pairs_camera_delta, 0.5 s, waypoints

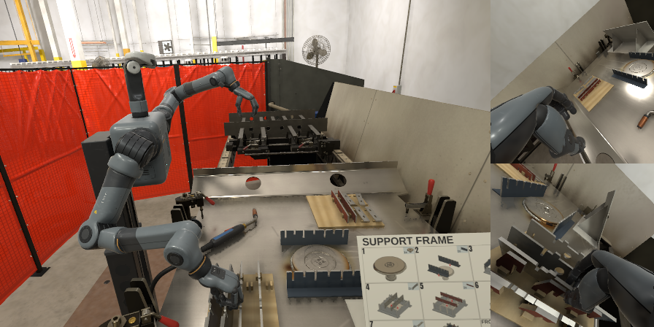R -51 394 773, 5 94 33, 100 -3 -7, 9, tips 17 33 123, 25 60 124, 6 57 124, -13 40 67. L 8 -253 1385, 5 94 33, -97 -2 23, 45, tips 17 -16 123, 26 -78 125, 6 -77 125, -15 -78 121. Base. Camera 714, -5 -94 -34

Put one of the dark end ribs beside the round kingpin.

R: position x=+1 y=+1 z=+0 rotation rx=+0.1 ry=-0.1 rz=+0.2 grip=-7 thumb thumb_x=+0 thumb_y=+4 thumb_z=+1 index index_x=+0 index_y=-4 index_z=+1 middle middle_x=+0 middle_y=-2 middle_z=+1 ring ring_x=+0 ring_y=+0 ring_z=+0 | L: position x=+1 y=+0 z=+0 thumb thumb_x=+0 thumb_y=+0 thumb_z=+0 index index_x=+0 index_y=-1 index_z=+0 middle middle_x=+0 middle_y=+0 middle_z=+0 ring ring_x=+0 ring_y=+0 ring_z=+0 | base forward=+0 left=+0 turn_left=+0.0
